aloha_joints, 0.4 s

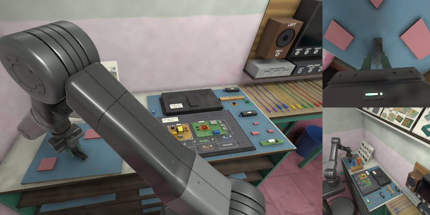R joints -56 58 70 0 52 11, 444 453 38, 0 0 -100, 71 -70 0, 27. Torso joints 474. Base. Camera -10 163 637, 74 -14 -66, -18 -98 0
[-0.977, 1.011, 1.230, 0.002, 0.901, 0.185, 0.25, 0.474, 0.000, 0.000, 0.000]

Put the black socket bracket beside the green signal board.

[-0.977, 1.010, 1.230, 0.002, 0.903, 0.186, 0.00, 0.474, 0.000, 0.000, 0.000]
